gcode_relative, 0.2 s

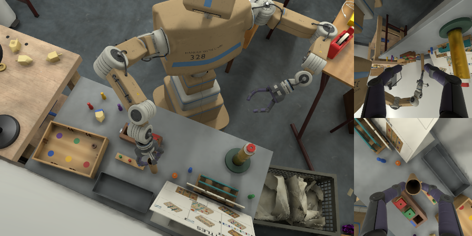R 486 -423 1004, 26 1 -97, 9 -100 1, 28, tips 0 -22 145, 0 22 146. L 394 99 981, -1 -86 -52, 100 -1 0, 48, tips 0 32 146, 0 -32 146. Base. Camera 737 -425 2100, -33 14 -93, 35 94 2

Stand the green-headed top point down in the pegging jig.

T1 G91 G1 X0.2 Y0.1 Z-5.3 A0.0 B0.0 C0.0 S13.0
T2 G91 G1 X0.0 Y0.0 Z0.0 A0.0 B0.0 C0.0 S48.2
